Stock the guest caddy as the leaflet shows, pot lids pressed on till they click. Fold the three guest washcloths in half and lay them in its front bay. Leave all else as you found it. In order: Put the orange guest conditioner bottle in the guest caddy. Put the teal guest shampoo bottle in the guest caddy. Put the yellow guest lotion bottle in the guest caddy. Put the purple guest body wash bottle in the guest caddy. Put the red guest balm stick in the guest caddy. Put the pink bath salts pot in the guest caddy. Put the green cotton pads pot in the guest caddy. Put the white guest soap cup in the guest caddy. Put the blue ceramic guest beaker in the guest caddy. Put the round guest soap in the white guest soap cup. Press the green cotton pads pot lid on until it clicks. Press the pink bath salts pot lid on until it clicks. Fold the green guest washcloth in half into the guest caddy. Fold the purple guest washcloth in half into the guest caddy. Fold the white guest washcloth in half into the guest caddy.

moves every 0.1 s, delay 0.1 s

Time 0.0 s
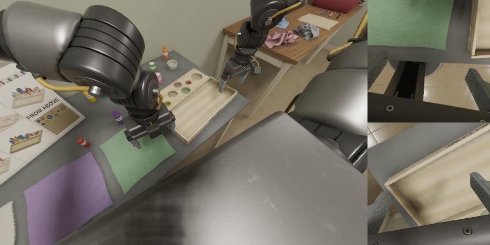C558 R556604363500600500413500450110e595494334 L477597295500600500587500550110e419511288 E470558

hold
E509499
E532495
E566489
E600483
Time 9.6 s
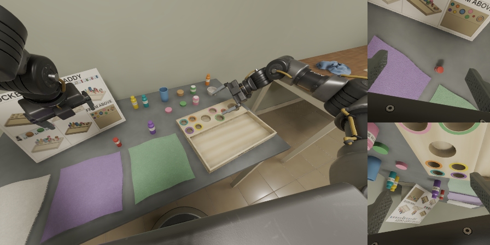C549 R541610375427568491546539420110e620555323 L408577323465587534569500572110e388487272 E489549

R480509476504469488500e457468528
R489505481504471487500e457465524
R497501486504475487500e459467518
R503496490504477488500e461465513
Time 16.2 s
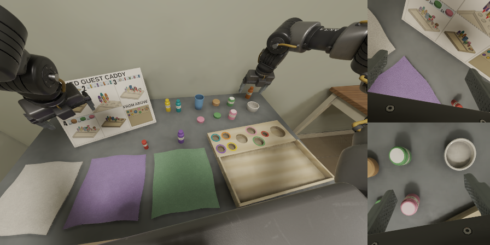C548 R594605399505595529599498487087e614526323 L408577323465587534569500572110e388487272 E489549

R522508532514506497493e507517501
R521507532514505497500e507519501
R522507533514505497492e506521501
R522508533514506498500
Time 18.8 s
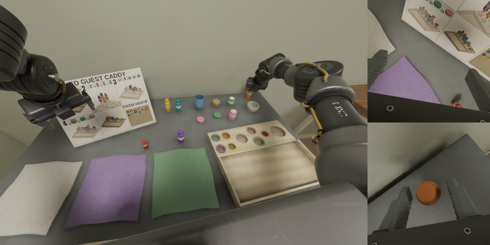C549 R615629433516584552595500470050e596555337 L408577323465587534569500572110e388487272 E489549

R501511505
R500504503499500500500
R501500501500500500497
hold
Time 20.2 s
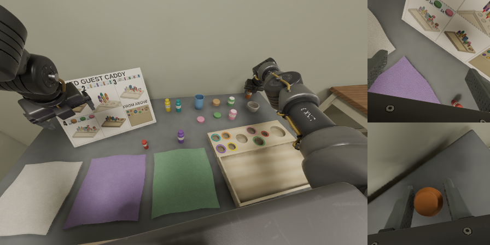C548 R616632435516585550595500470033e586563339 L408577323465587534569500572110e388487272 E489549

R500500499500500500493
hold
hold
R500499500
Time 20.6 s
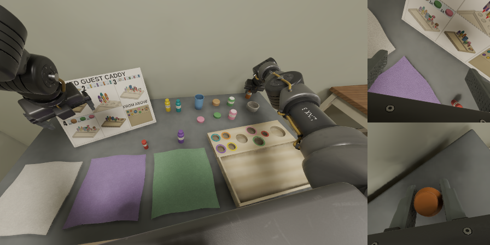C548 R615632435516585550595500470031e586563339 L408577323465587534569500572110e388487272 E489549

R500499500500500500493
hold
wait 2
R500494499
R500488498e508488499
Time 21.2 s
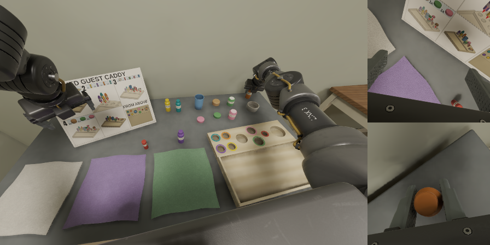C548 R615632435516585550595500470031e587562339 L408577323465587534569500572110e388487272 E489549

R499479496e517479497
R498471493e527473493
R495466489e537467487
R491467484500499501500
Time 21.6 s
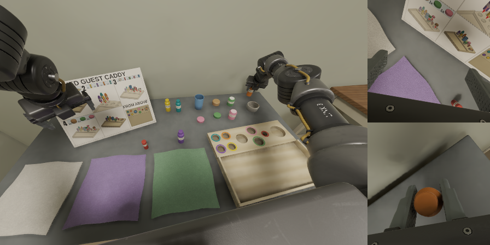C549 R615623433516585551595500470031e597552336 L408577323465587534569500572110e388487272 E489549

R484477477499496501500
R479487470499492500500
R474495465500490500500
R473498463500490501500
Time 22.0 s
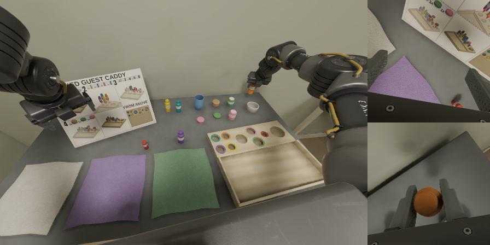C549 R608614423513585552597499477031e615545327 L408578323465587534569500572110e388487272 E489549

R472500461499490501500
R471501461499491501500
R470502461499491501500
R471502461499490501500
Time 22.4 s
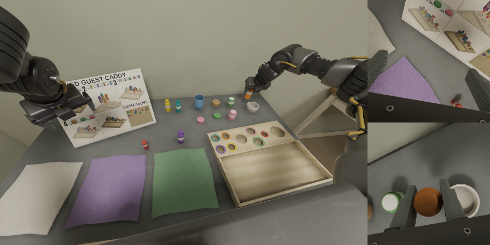C548 R597614407506584553599500490031e626545319 L408577323465587534569500572110e388487272 E489549

R471501461499490500500
R471501461499490500500
R471502461499491500500
R471502461499491501500
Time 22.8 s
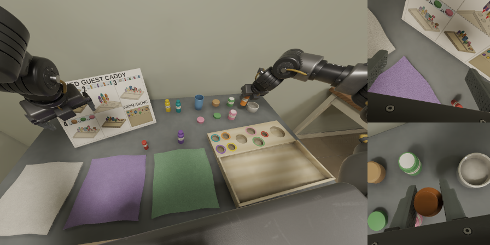C548 R585614392499584554600499504031e631545314 L408577323465587534569500572110e388487272 E489549

R471501461499490501500
R471501461498490501500
R471502460498490500500e500494499
R471502460499491500500e496491502
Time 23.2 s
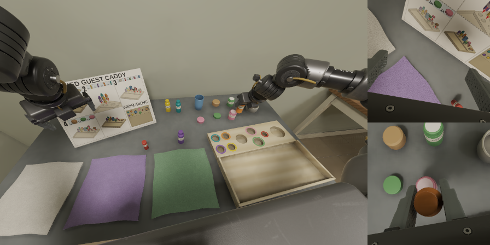C548 R573613376491585553598500517031e633544312 L408577323465587534569500572110e388487272 E489549

R471501461499491500500
R471502460498490500500
R472504461498490500500
R474508463499492501500
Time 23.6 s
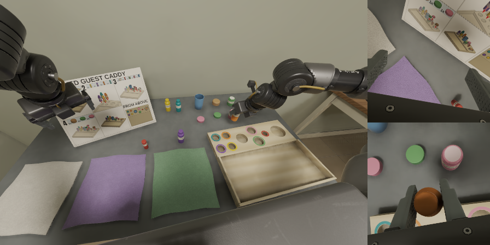C548 R562612360484585551595499530031e631541314 L408576323465587534569500572110e388486272 E489549

R479514469499495501500
R485519476
R490517484
R494513489
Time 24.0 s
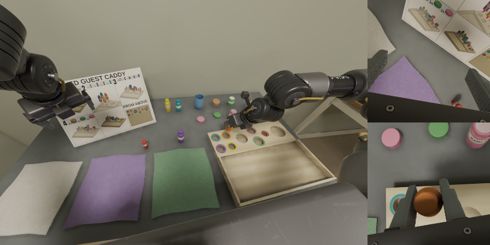C548 R554618349481585549593500536031e626543319 L408576323465587534569500572110e388486272 E489549

R497507494
hold
hold
hold
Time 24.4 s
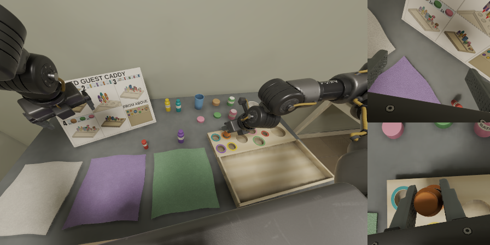C548 R553621347481585549593500536031e624544320 L408576323465587534569500572110e388486272 E489549

R500501501
R500503500
R500504500
R501505500
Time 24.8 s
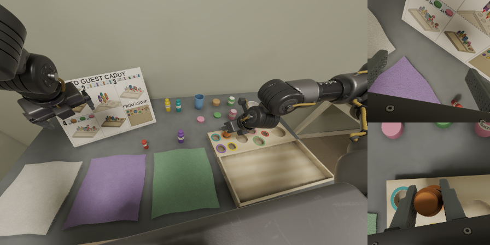C548 R553622347481585549593501536031e625545320 L408576323465587534569500572110e388486272 E489549

R501505500
R500505499
R500505499
R500505500
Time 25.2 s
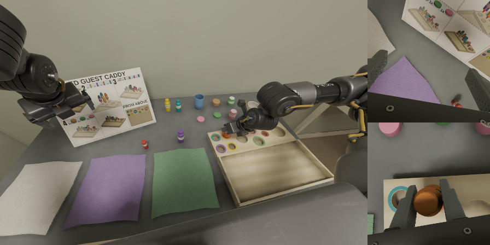C548 R553624347481585549593500536031e625547320 L408576323465587534569500572110e388486271 E489549

R500505500
R500505500
R500505500e499500502
R500505500
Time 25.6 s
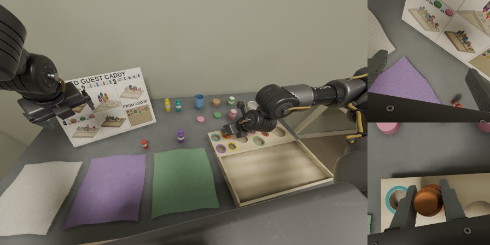C548 R553626347481585549593500536031e625548320 L408576323465587534569500572110e388486271 E489549

R500505500
R500505500
R500505500
R500505500
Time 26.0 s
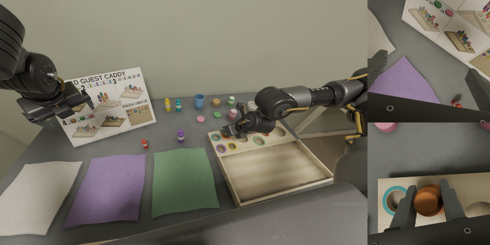C548 R553628347481585549593500536031e625549320 L408576323465587534569500572110e388486271 E489549

R500500500
hold
R500500500
hold
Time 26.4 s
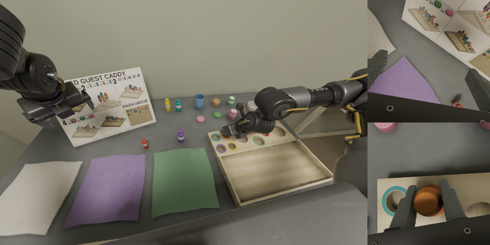C549 R553628347481585549593500536031e625549320 L408576323465587534569500572110e388486271 E489549

hold
hold
R500500500500500500514
hold
hold
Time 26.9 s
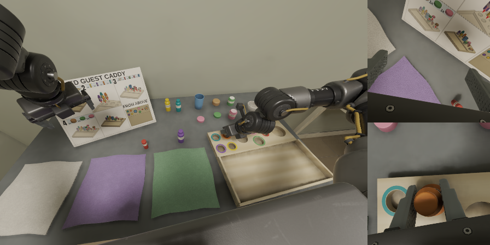C548 R553628347481585549593500536040e625549320 L408576323465587534569500572110e388486271 E489549

hold
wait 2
R500494499
R500487499
R499478500
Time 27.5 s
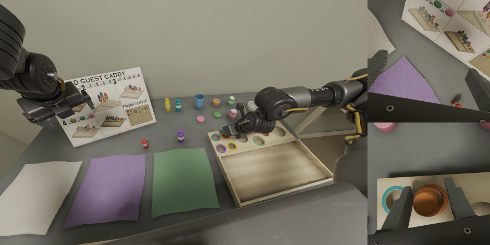C549 R553626347480585549593501536045e625547320 L408576323465587534569500572110e388486271 E489549

R497471502
R492465506e489468504
R487464511e483458505
R480470517498500499500
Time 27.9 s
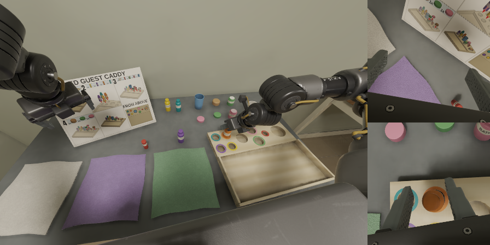C548 R551614348480585549593501536045e621535321 L408576323465587534569500572110e388486271 E489549

R474480521497499498500
R469491525495499497500
R466500527494499497503
R464503528494499497500
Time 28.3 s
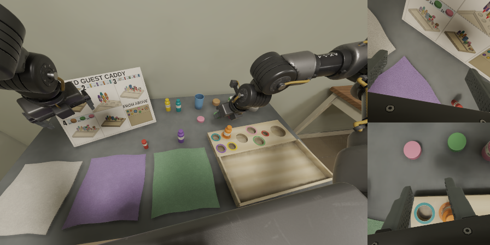C548 R540607357483588544593500537045e608528328 L408576323465587534569500572110e388486271 E489549

R464503528494499498504
R465503528494498498500
R465503528494498497500
R465502528494499497500e455497513
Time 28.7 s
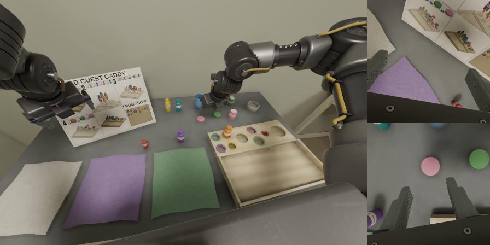C548 R526609369485592535592500539049e591529335 L408576323465587534569500572110e388486271 E489549

R465502527494499497500
R465502527495499498500
R465503528494499497504
R465502529494499497500
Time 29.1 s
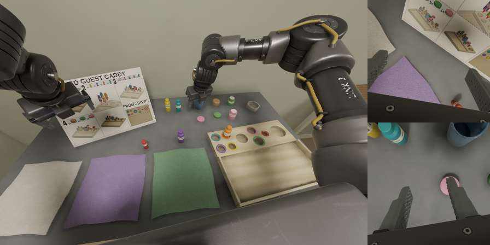C548 R513610379488595528591500540049e576529339 L408576323465587534569500572110e388486271 E489549

R466502527495498497500
R469502524496499498500
R475502521496499498500
R482501516497499499500
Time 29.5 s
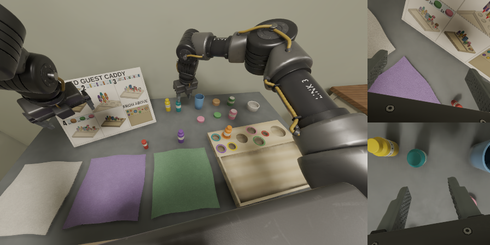C549 R499611390491598519591500542053e552531340 L408576323465587534569500572110e388486271 E489549

R488500511498500499500
R494500506
R498500502
hold
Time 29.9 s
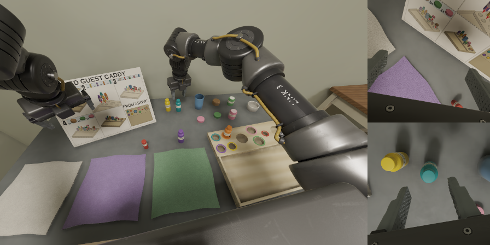C548 R493611395493599515590500543053e537534337 L408576323465587534569500572110e388486271 E489549

hold
R500504501
R499509502
R499516502
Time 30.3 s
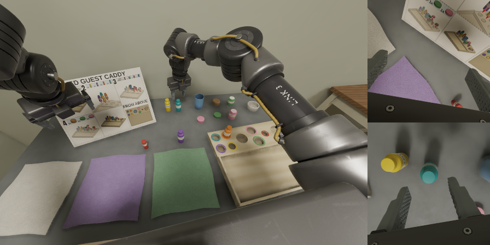C548 R493612395493599516590500543053e537535337 L408576323465587534569500572110e388486271 E489549

R499521503500500500497
R499527505
R498531505
R498529505
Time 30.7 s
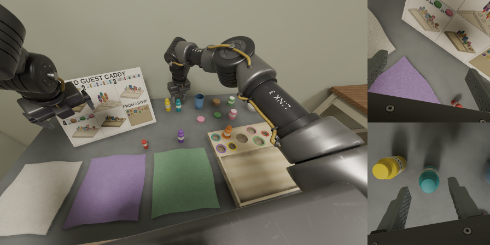C548 R492622397493599515590500543050e534543338 L408576323465587534569500572110e388486271 E489549

R499525504501500500500
R499518503
R499512502
R499506501
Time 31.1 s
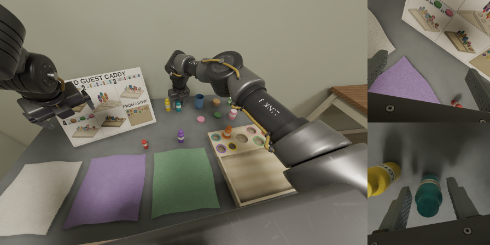C549 R492631398493598516590500543050e531549337 L408576323465587534569500572110e388486271 E489549

hold
hold
R501500500500500501493
hold
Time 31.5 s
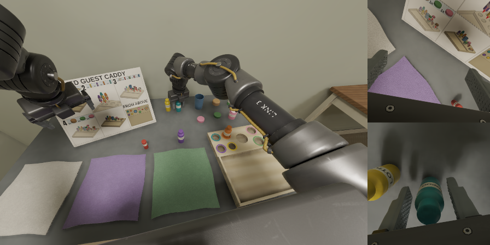C548 R492632398493598516590500543050e531550337 L408576323465587534569500572110e388486271 E489549

hold
R499499500500499500493
hold
R500500500500500500493
